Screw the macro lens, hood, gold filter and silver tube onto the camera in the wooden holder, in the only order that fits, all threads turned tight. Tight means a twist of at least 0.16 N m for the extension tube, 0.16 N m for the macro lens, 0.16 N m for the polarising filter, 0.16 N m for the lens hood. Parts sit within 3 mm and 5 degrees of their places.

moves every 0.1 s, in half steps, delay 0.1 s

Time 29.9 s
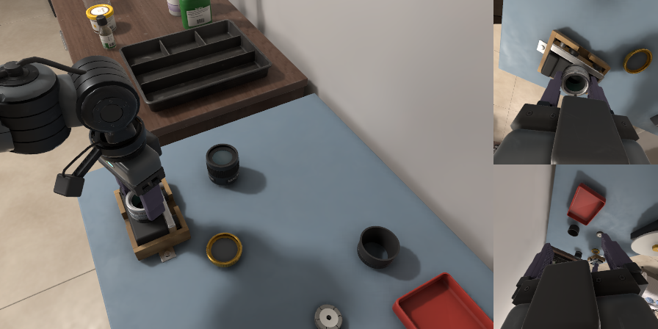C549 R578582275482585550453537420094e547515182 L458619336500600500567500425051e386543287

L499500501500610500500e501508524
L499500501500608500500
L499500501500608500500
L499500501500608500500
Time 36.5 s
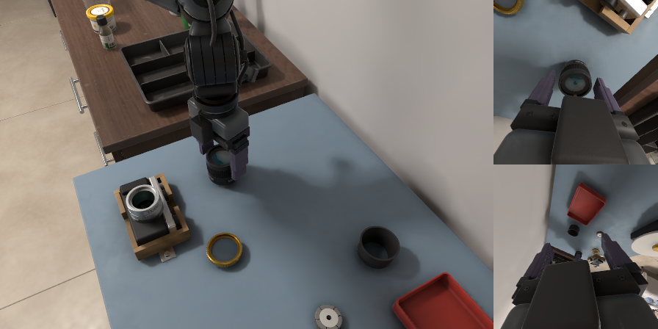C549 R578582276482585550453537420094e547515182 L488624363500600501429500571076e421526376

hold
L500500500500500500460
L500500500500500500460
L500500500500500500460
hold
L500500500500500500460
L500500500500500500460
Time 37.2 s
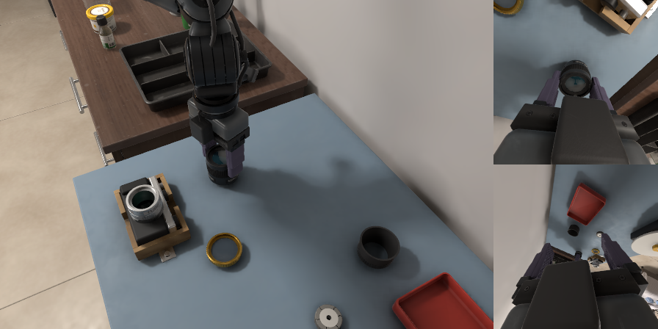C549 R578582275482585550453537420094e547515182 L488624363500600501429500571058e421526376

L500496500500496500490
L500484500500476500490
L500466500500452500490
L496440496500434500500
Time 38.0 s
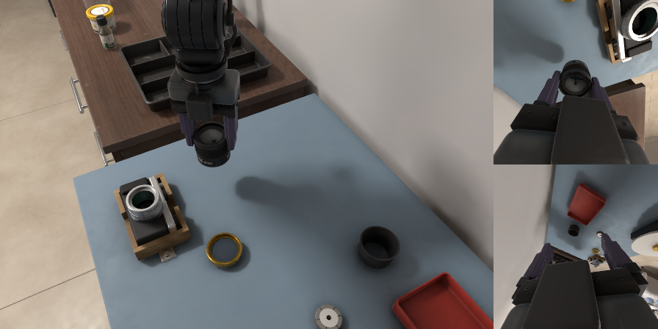C549 R578582276482585550453537420094e547515182 L484607359501600501400501507057e417519381

L433472442499416501500e476462521
L431482439499416501500e466484506
L429488438499414501500e463496497
L435492444500414500500e467500496
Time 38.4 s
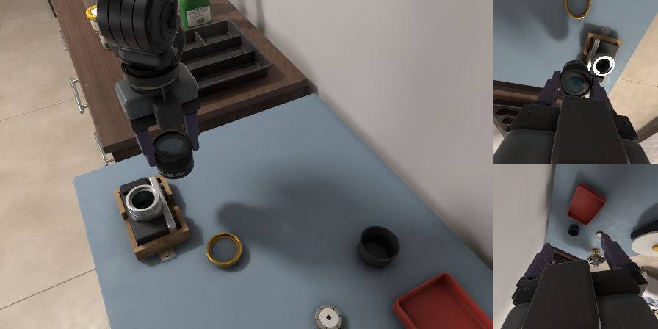C549 R578582276482585550453537420094e548515182 L471601348500600500412500453057e412511385

L445498451500418500500
L463506469499432501500
L482510484499450501500
L494508494500472500500
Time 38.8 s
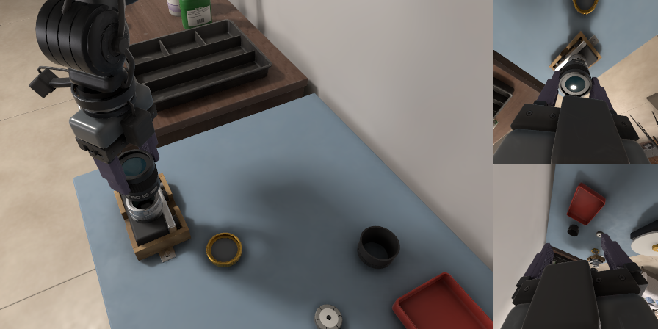C549 R578582275482585550453537420094e548515182 L459601337500600500458500409057e406512384

L499502499
hold
L500498500500500500500
hold
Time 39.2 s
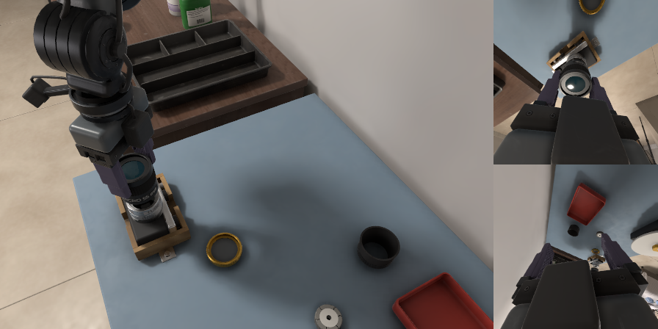C549 R578582275482585550453537420094e548515182 L458602337500600500465500406057e405512384

hold
L500506503
L500514503
L500518500
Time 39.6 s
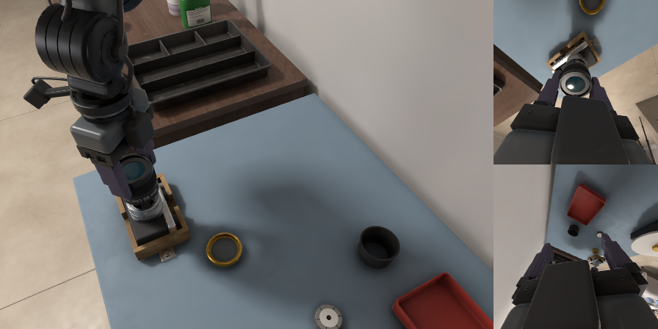C549 R578582275482585550453537420094e548515182 L458603337500600500465500406057e405512384

L500518500
L500514500
L499508501500508500500
L500506503500546500500
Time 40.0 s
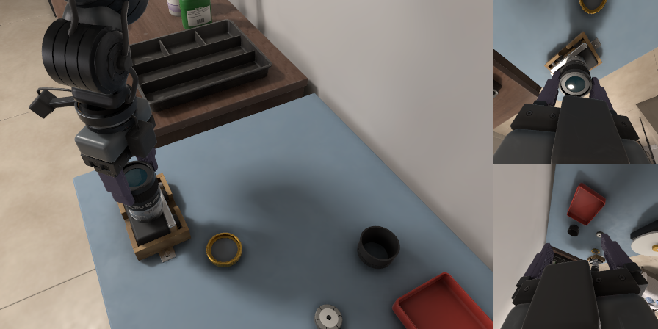C549 R578582275482585550453537420094e548515182 L458606336500600500464500407057e405514383

L500506503500586500500
L500506503500606500500
L500506503500610500500
L500506503500612500500
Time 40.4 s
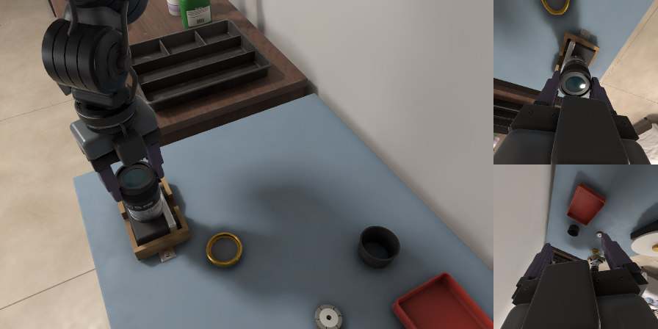C549 R578582276482585550453537420094e548515182 L458606336500600500416500446057e405513383

L500506503500612500500
L500506503500610500500
L500506503500610500500
L500506503500612500500
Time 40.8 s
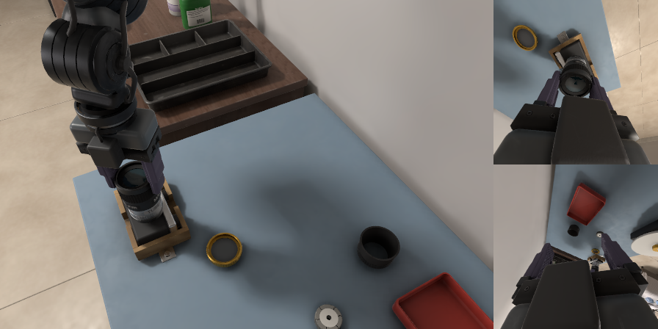C549 R578582275482585550453537420094e548516182 L458606336500600500404500527057e407511384

L500506503500612500500e510490507
L500506503500610500500
L500506503500610500500
L500506503500612500500
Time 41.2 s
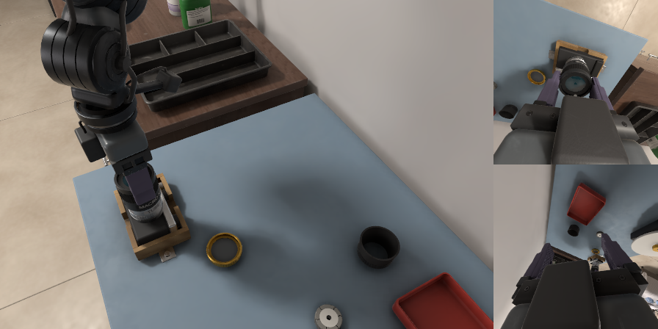C549 R578582276482585550453537420094e548516182 L458606336500600500455500589057e408510386

L500504503500612500500
L500504503500610500500
L500504503500610500500
L500504503500612500500
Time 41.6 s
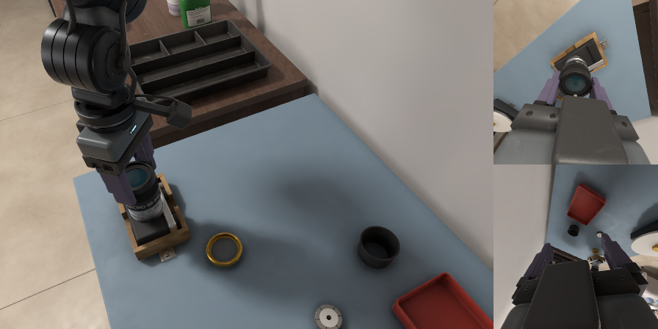C549 R578582275482585550453537420094e548516182 L458606336500600500536500593057e409508387

L500504503500612500500
L500504503500610500500
L500504503500602500500e511490506
L500504503500564500500
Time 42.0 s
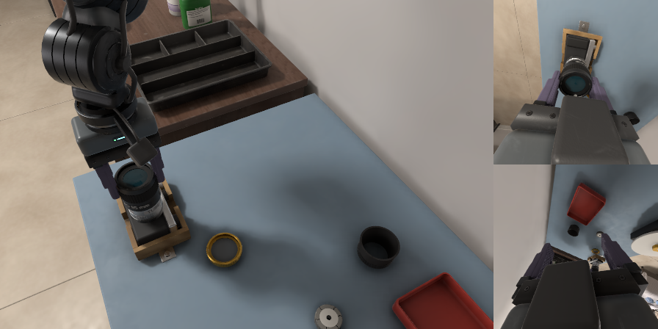C549 R578582275482585550453537420094e548515182 L458606336500600500593500536057e411507387

L500504503500524500500
hold
hold
L500506503500500500511
L500506503500498500500
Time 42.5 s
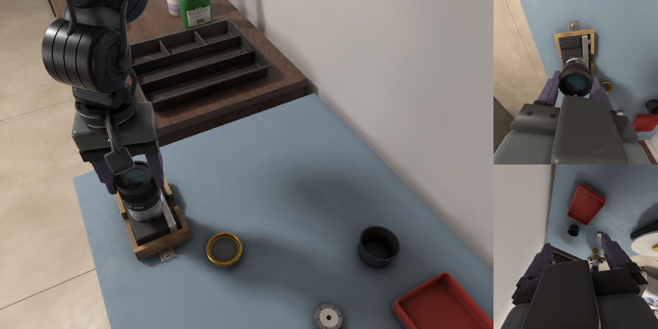C549 R578582275482585550453537420094e548515182 L458606336500600500598500518057e412506388

L500504503500492500500
L500502503500480500500
L499500501500444500500
L500498500500408500500
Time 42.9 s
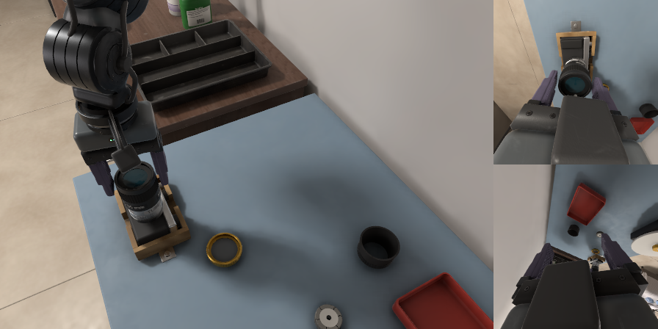C549 R578582276482585550453537420094e548515182 L459607337500600500595500530068e412506388

L499500499500394500500
L500500500500392500500
L500500500500390500500
L500500500501390501500
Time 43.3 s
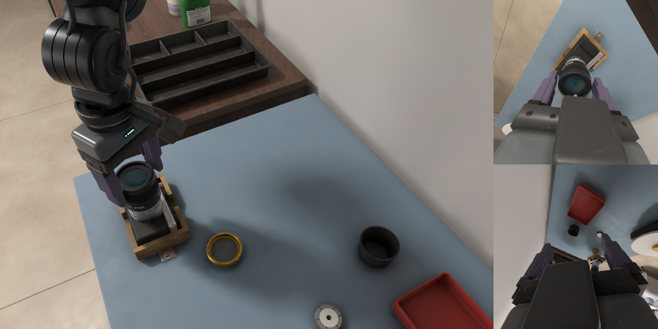C549 R578582275482585550453537420094e548515182 L458606337500600500544500590068e410507387

L500500500501390501500
L501500499500390500500
L500500500500390500500
L500500500500390500500
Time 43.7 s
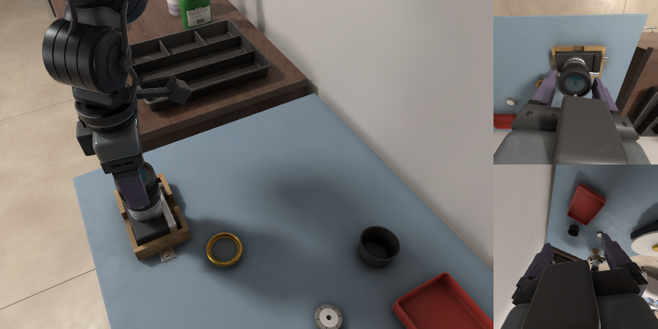C549 R578582275482585550453537420094e548515182 L458606337500600500463500593068e409509386

L500500500500390500500
L500500500500392500500
L500500500500390500500e500504494
L500500500500390500500
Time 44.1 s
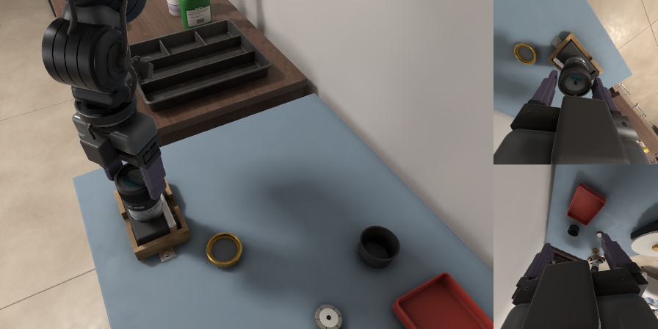C549 R578582276482585550453537420094e548515182 L458606337500600500406500535068e407510385

L501500501500390500500
L500500500501390501500
L500500497501392501500
L501502499500392500500
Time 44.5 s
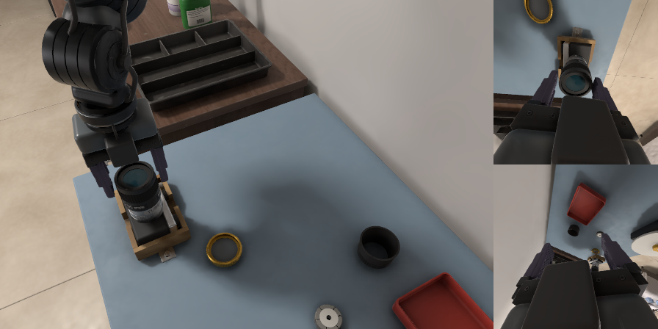C549 R578582276482585550453537420094e547515182 L458606337500600500411500454068e406512384

L499502501500390500500
L499500501500390500500
L500500500500390500500
L500500500500390500500e497502497
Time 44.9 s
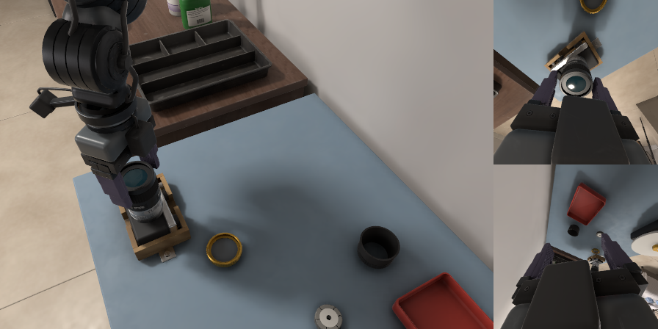C549 R578582276482585550453537420094e547515182 L458606337500600500475500403068e404513383

L500500500500390500500
L500500500500398500500
L500500500500438500500
L500500500500478500500
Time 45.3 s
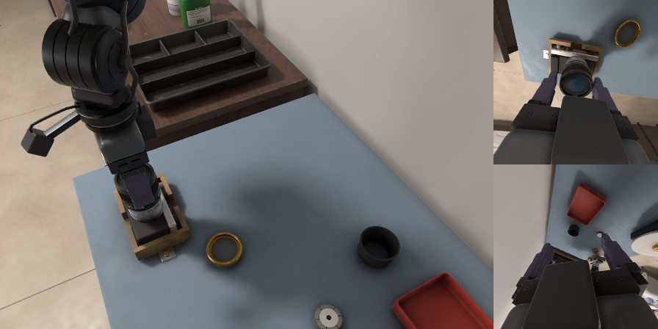C549 R578582276482585550453537420094e547515182 L458606337500600500544500410068e403514382

L500500500
hold
L500500500500502500482
hold
L500500500500504500500
L500500500500508500500
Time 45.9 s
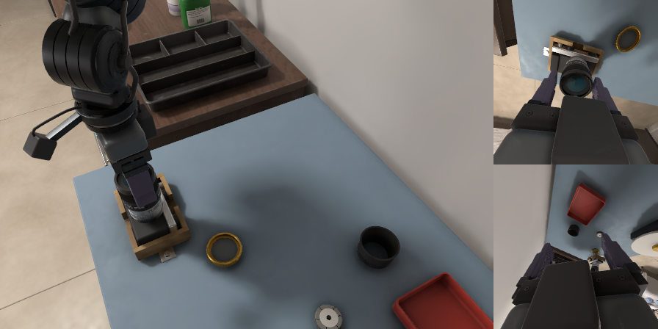C549 R578582275482585550453537420094e547515182 L458606337500600500552500415068e403515381

L500500500500520500500
L500500500500556500500
L500500500500590500500
L500500500500606500500
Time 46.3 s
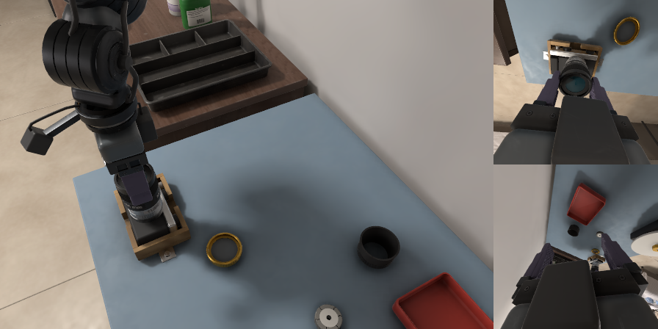C549 R578582275482585550453537420094e547515182 L458606337500600500532500405058e403514382

L500500500500610500500
L499500501500610500490
L499500501500610500500
L499500501500610500500
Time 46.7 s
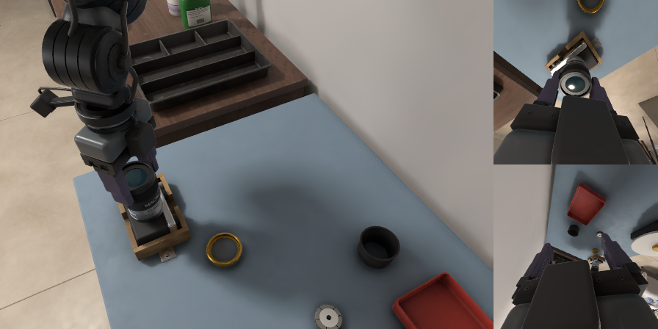C549 R578582275482585550453537420094e547515182 L458606336500600500453500412058e404513383

L499500501500610500500
L500500503500610500500
L500500503500610500500
L500500503500610500500e516490507
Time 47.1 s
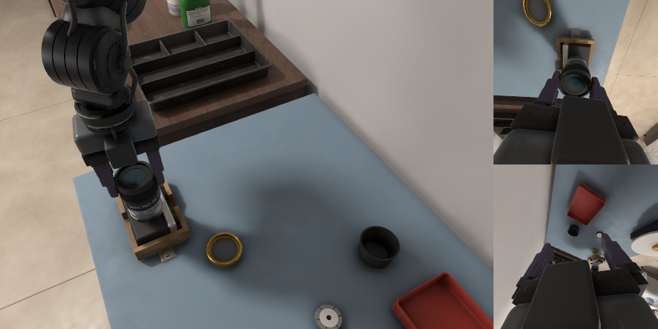C549 R578582275482585550453537420094e547515182 L458606336500600500403500476058e406512384

L500500503500610500500
L500500503500608500500
L500500503500610500500
L501500501500610500500
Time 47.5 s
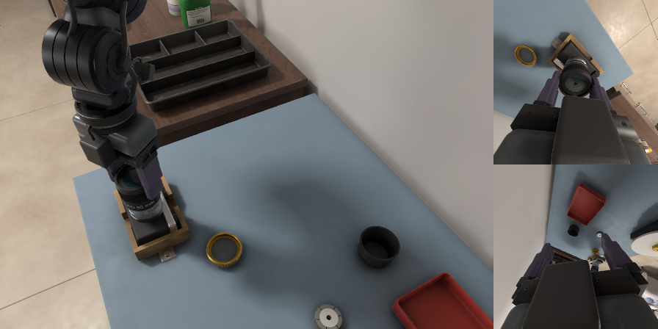C549 R578582275482585550453537420094e548515182 L458606336500600500417500556058e408510385

L501500501500610500500
L501500501500610500500
L501500501501610499500
L501500501500610500500
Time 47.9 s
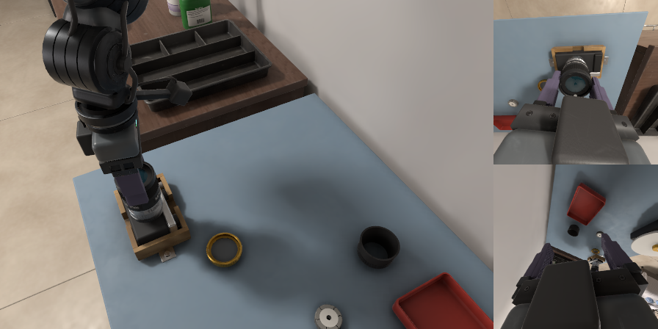C549 R578582275482585550453537420094e547515182 L458606337500600500486500599058e409509386

L501500501500610500500
L500500500500608500500
L500500500500608500500
L500500500500610500500
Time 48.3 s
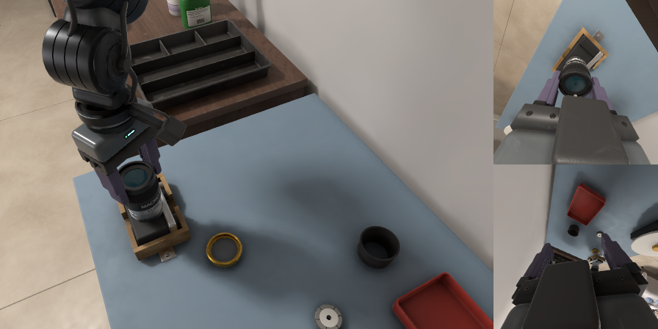C549 R578582275482585550453537420094e548515182 L458607337500600500564500577058e410508387

L500500500500602500500
L500500500500564500500
L500500500500522500500
L500500500500504500500
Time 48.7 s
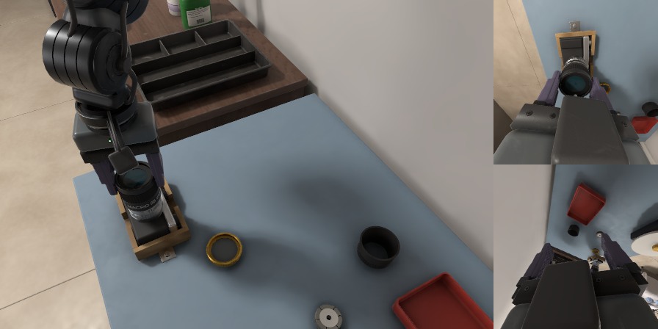C549 R578582276482585550453537420094e548515182 L458607337500600500598500519058e411507388

hold
L500500500500500500510
L500500500500498500500
L500500500500496500500
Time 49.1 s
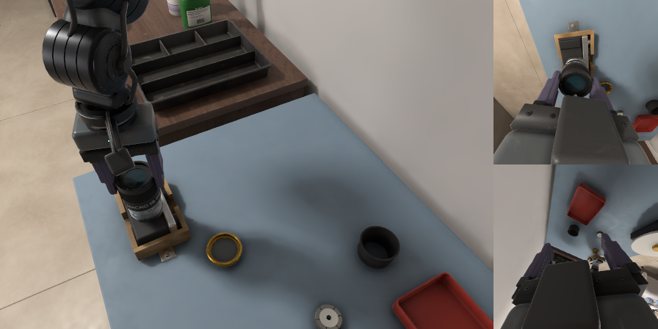C549 R578582275482585550453537420094e548515182 L458607337500600500598500518058e411507388

L500500500500492500500
L500500500500480500500
L500500500500444500500e501498501
L500500500500410500500
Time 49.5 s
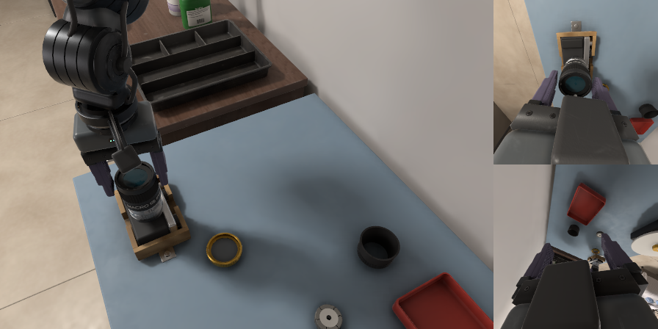C549 R578582276482585550453537420094e548515182 L458607337500600500595500531068e411507387

L500500500500394500500
L500500500500390500500
L499500501500390500500
L500500500500390500500
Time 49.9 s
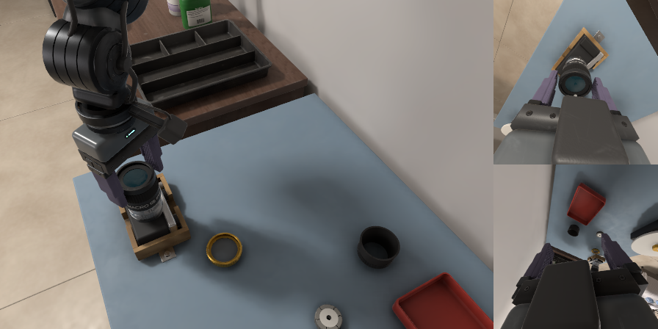C549 R578582275482585550453537420094e548515182 L459606337500600500544500590068e410508387

L500500500500392500500
L500500500500392500500
L500500500501390501500
L500500500501390501500
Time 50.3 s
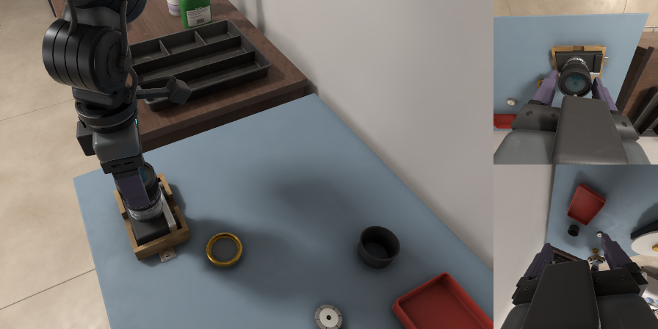C549 R578582276482585550453537420094e548515182 L458606337500600500463500593068e408509386

L500500500500390500500
L499500499500390500500
L500500500500390500500
L501500499500390500500e499502499
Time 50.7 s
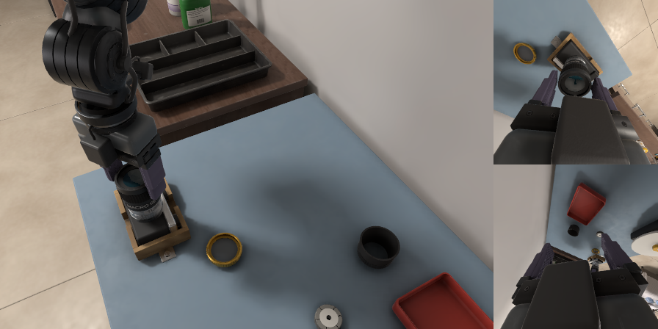C549 R578582276482585550453537420094e548515182 L458606337500600500406500535068e407511385

L500500500500390500500
L500500500500390500500
L499502499500392500500
L500500500500392500500
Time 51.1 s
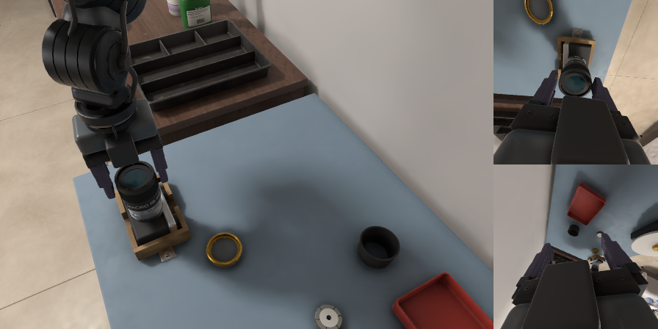C549 R578582276482585550453537420094e547515182 L458606337500600500411500454068e406511384

L501500501500390500500
L501500501500390500500
L500500500499390501500
L500500500500390500500
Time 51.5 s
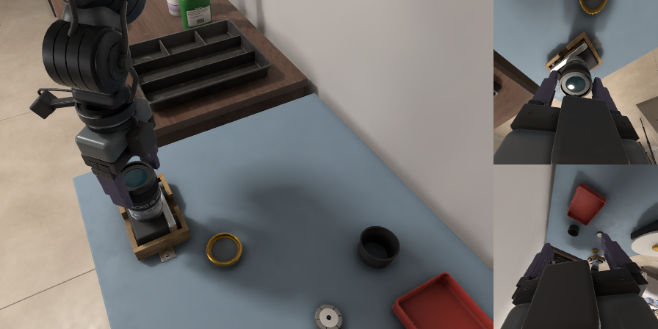C549 R578582275482585550453537420094e547515182 L459607337500600500475500403068e404513383

L500500500500392500500
L499500499500398500500
L500500500500436500500
L500500500500478500500
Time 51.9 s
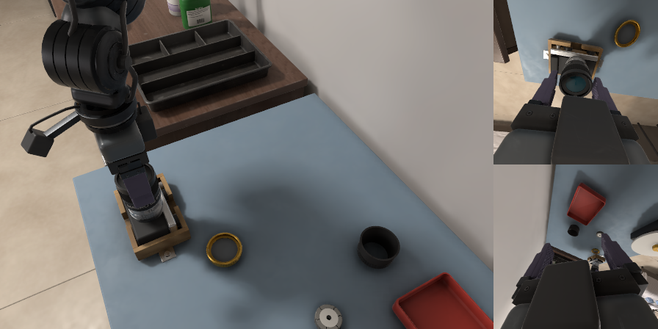C549 R578582276482585550453537420094e547515182 L458607337500600500544500410068e402515381

hold
hold
L500500500500502500482
L500500500500504500500
L500500500500508500500
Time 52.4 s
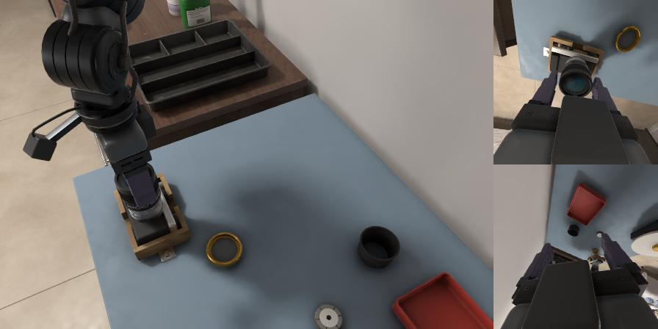C549 R578582275482585550453537420094e547515182 L458607337500600500552500415068e402515381

L500500500500520500500
L500500500500556500500e510492507
L500500500500590500500
L500500500500606500500
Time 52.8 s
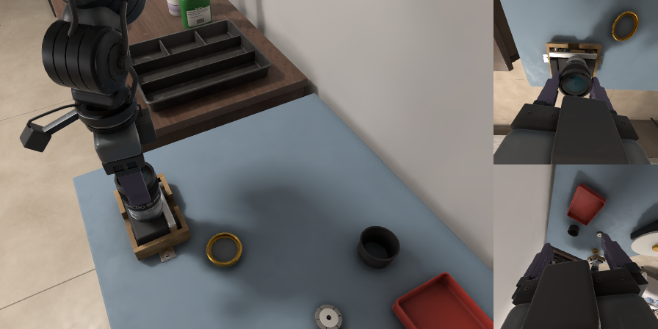C549 R578582275482585550453537420094e548515182 L458607337500600500532500405058e403514382

L500500500500610500500
L500500500500610500500
L500500500500610500500
L500500500500610500500
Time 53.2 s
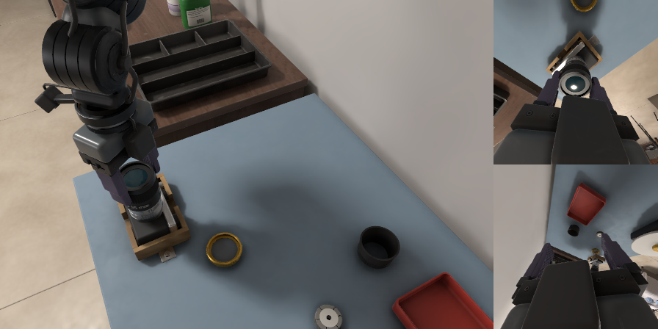C549 R578582276482585550453537420094e547515182 L458607337500600500444500417058e404513383

L500500500500608500500
L500500500500610500500
L499500501500610500500
L500500500500610500500
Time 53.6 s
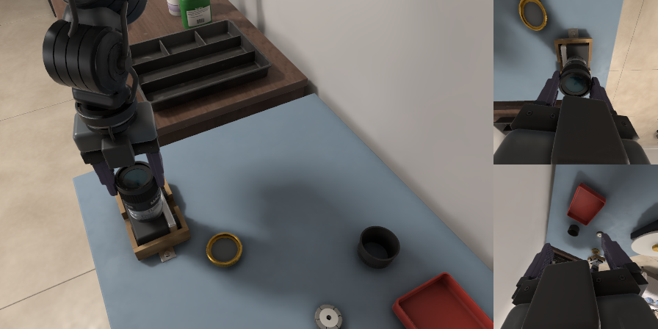C549 R578582275482585550453537420094e548515182 L458607337500600500401500486058e406512384

L500500500500610500500
L500500500500610500500
L499500501500610500500e511488508
L499500501500610500500
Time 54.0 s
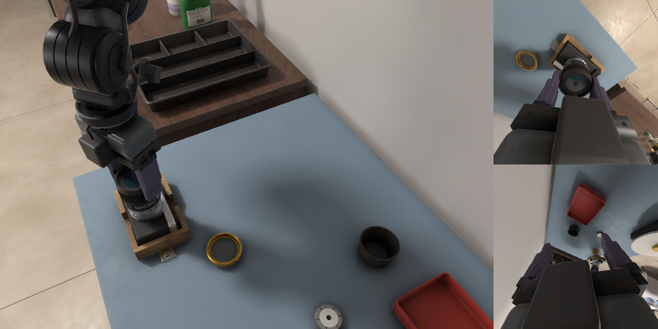C549 R578582275482585550453537420094e547515182 L458607337500600500423500564058e407511385

L499500501500610500500
L499500501500610500500
L500500500500610500500
L499500501500610500500
